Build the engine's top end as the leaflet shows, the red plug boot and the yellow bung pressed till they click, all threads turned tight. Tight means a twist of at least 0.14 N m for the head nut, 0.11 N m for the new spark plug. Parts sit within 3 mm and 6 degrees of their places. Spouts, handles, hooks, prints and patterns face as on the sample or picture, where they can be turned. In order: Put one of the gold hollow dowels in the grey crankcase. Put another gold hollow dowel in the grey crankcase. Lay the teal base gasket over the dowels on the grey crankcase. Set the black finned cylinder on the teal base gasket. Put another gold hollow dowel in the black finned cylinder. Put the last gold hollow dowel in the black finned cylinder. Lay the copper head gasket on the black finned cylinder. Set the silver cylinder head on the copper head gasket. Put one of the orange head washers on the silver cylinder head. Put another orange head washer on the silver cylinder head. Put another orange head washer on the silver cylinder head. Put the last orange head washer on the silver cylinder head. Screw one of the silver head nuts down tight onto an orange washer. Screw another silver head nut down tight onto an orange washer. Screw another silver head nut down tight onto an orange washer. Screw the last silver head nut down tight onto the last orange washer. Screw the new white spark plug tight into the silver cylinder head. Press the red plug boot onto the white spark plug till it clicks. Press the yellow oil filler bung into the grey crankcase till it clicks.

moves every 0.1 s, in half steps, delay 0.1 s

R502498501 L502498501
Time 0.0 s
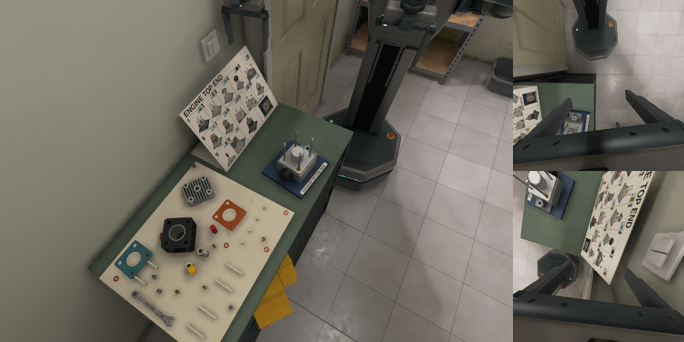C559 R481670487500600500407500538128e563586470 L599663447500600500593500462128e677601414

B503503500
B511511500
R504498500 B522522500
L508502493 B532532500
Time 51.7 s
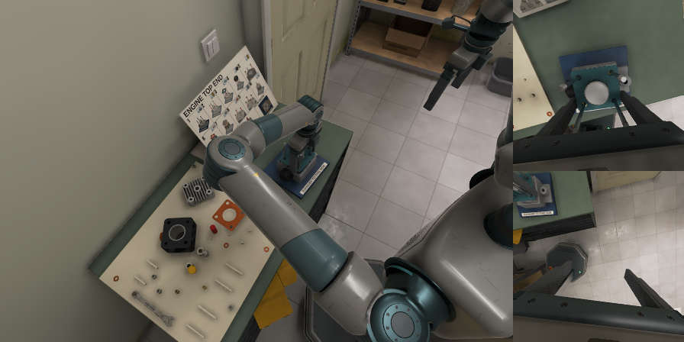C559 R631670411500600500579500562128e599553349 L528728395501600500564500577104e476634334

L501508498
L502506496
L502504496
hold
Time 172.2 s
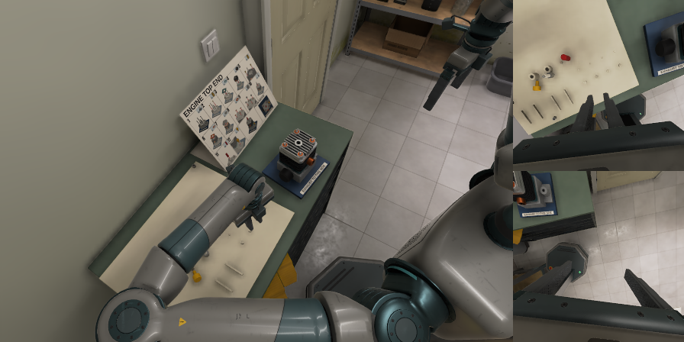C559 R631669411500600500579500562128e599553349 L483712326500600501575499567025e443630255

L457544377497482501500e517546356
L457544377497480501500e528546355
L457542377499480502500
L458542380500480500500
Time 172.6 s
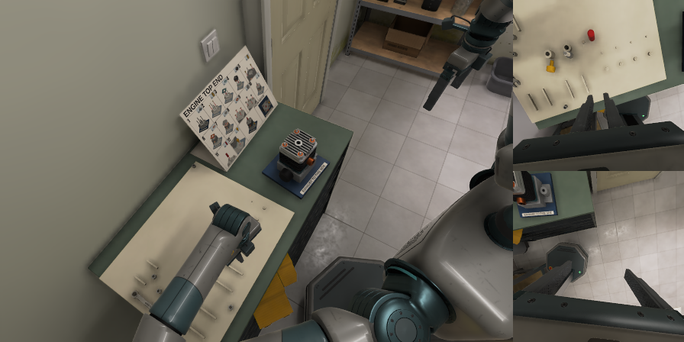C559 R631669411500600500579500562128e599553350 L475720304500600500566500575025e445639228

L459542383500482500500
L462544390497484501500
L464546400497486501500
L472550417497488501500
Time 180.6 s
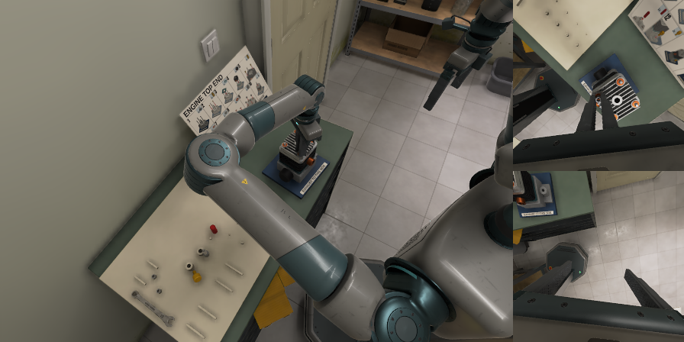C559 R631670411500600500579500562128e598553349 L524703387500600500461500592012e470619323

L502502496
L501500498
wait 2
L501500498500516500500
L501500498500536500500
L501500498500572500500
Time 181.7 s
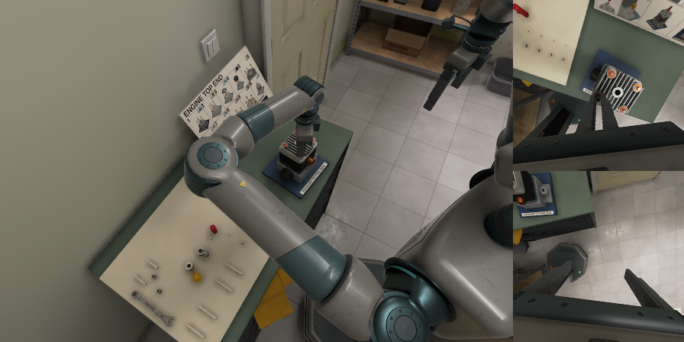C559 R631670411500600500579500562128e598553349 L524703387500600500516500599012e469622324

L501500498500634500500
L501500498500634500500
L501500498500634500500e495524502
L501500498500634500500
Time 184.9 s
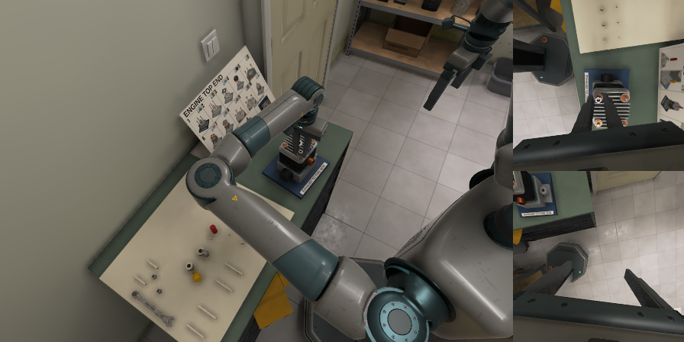C559 R631670411500600500579500562128e598554349 L524704387500600500410500544021e466641325

L502496496500376500500
L502498496500368500500
L502498496500366500500
L501498498500368500500
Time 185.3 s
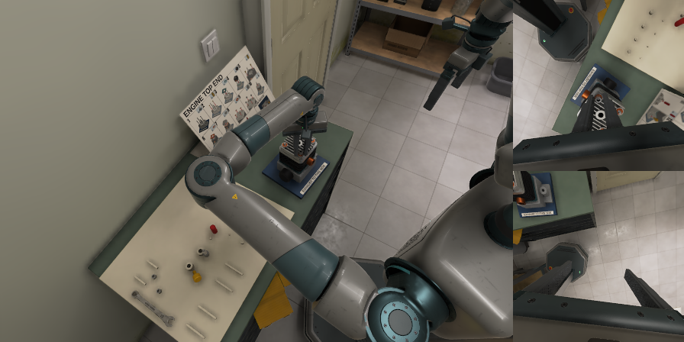C559 R631669411500600500579500562128e598553349 L524703387500600500402500483021e466639325

L501498498500368500500
L501498498500368500500e504486502
L501498498500366500500
L501498498500366500500
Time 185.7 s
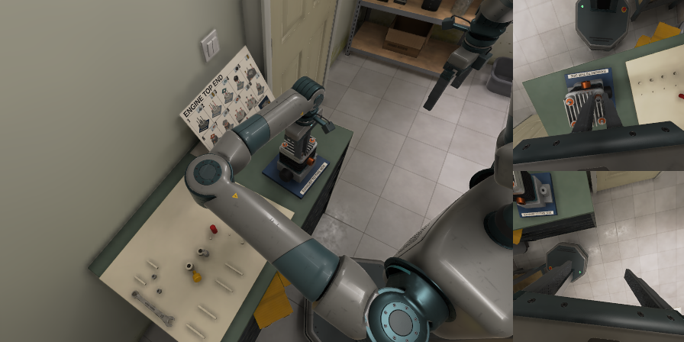C559 R631670411500600500579500562128e598553349 L524704387500600500444500417021e467637325

L501498498500368500500
L501498498500368500500
L501498498500368500500
L501498498500368500500e503482499
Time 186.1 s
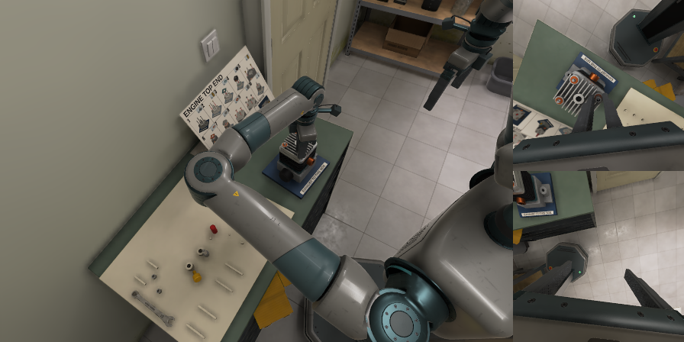C559 R631670411500600500579500562128e598553349 L524703387500600500521500402021e467635324

L501498498500368500500
L501498498502368501500
L503500497500366500500
L502498496500366500500
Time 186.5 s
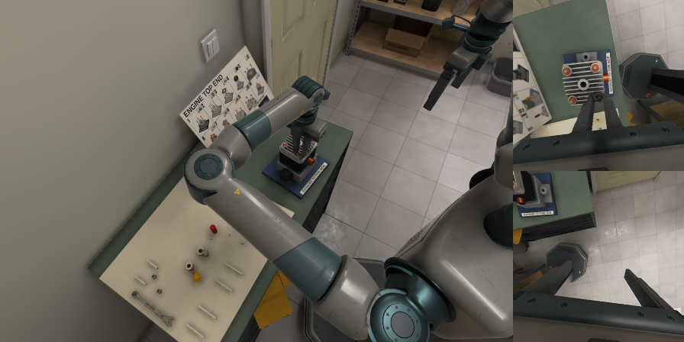C559 R631670411500600500579500562128e598553349 L524704387500600500590500456021e467631324

L501498498500366500500
L501498498500368500500e506478501
L501498498500368500500
L501496498500368500500
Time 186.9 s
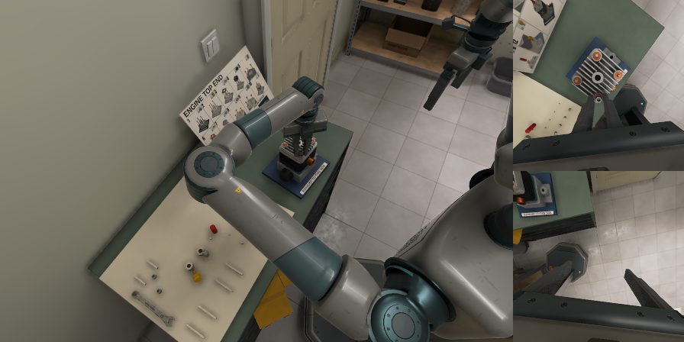C559 R631670411500600500579500562128e598553349 L524704387500600500597500525021e468629324

L501498498500368500500
L501498498499370502500
L501498498499382502500
L501498498500402500500
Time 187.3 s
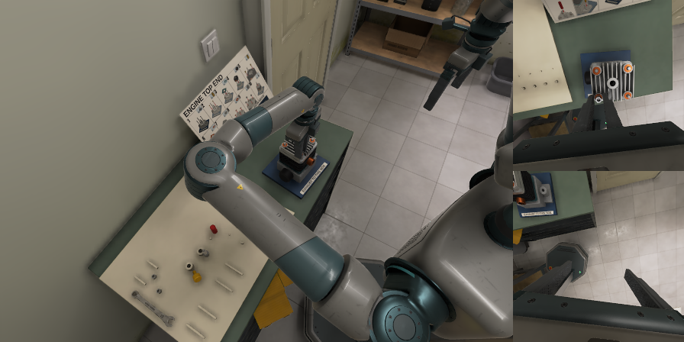C559 R631670411500600500579500562128e598554349 L524704387500600500549500587021e469625324

L502498496500438500500
L502498496500470500500
L501498498
hold
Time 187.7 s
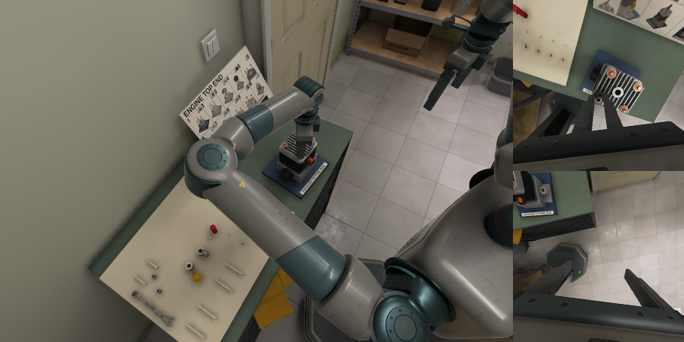C559 R631670411500600500579500562128e598554349 L524703387500600500506500600021e469623324

hold
L501498498500516500479
L501498498500536500500
L501498498500572500500e497510501
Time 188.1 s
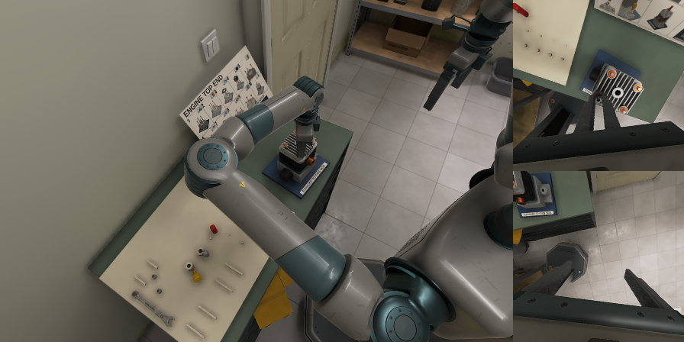C559 R631670411500600500579500562128e598554349 L524703387500600500507500600012e469623324

L501498498500604500500
L501498498500624500500
L501498498501632498500
L501498498501634498500
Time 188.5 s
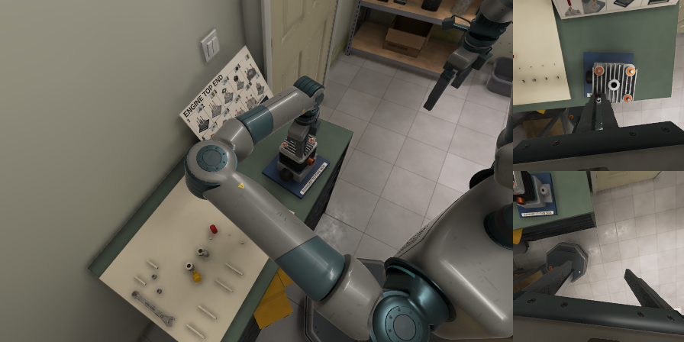C559 R631670411500600500579500562128e598553349 L524704387500600500558501582012e469625324

L501498498501634498500
L501498498500632500500e496518500
L501498498500632500500
L501498498500632500500
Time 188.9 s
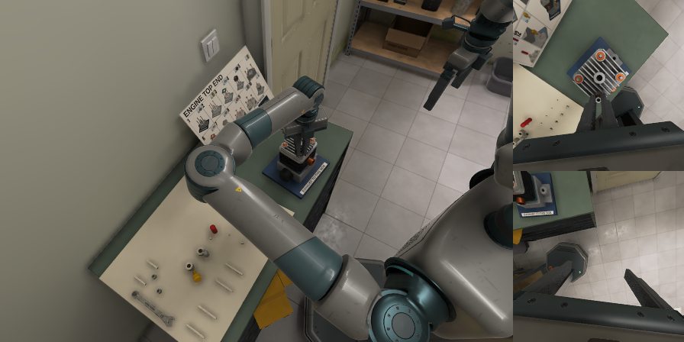C559 R631670411500600500579500562128e598553349 L524704387500600500599500515012e468629324

L501498498500634500500
L501498498500634500500
L501498498501634498500e497516501
L501498498501632498500
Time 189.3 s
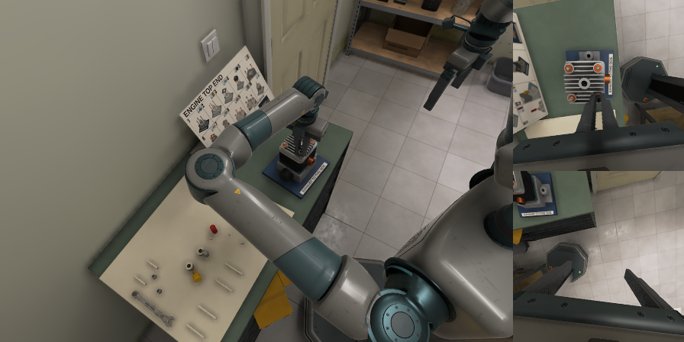C559 R631670411500600500579500562128e598554349 L524704387500600500572500431012e467633324

L501498498500632500500
L501498498500634500500
L501498498500634500500
L501498498500634500500
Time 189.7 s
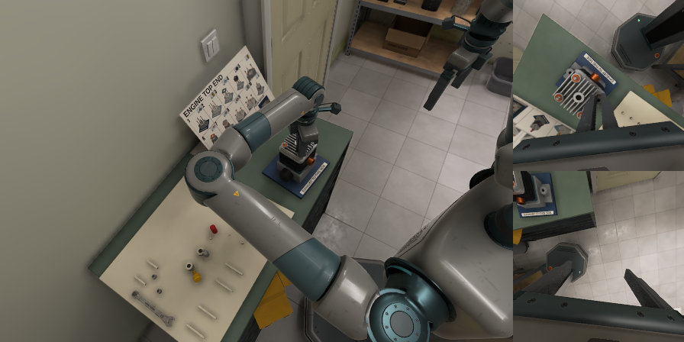C559 R631670411500600500579500562128e598553349 L524704387500600500510500401012e467635325

L501498498500632500500
L501498498500632500500e501508503
L501498498500634500500
L501498498500634500500
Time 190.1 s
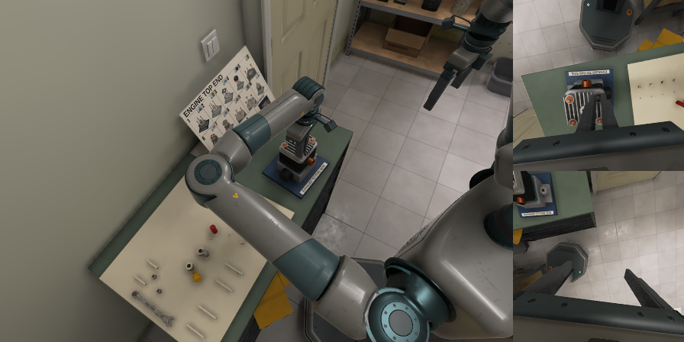C559 R631670411500600500579500562128e598553349 L524704387500600500435500424012e467638325

L501498498500634500500
L501498498500632500500
L501498498500630500500
L501498498500618500500
